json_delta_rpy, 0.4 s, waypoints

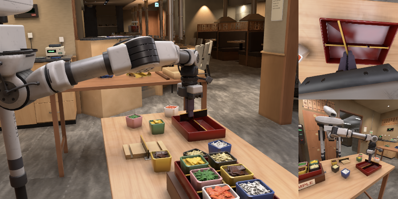R 764 339 65, 0 -1 -100, 49 -87 1, 3. Base. Camera 631 -796 405, -3 97 -24, 100 2 -3

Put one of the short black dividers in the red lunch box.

{"arm": {"position": {"x": -1.0, "y": 1.7, "z": -7.6}, "rotation": {"roll": 0.0, "pitch": 0.0, "yaw": -5.6}, "grip": 0.00}, "base": {"forward": 0.0, "left": -0.1, "turn_left": 0.0}}
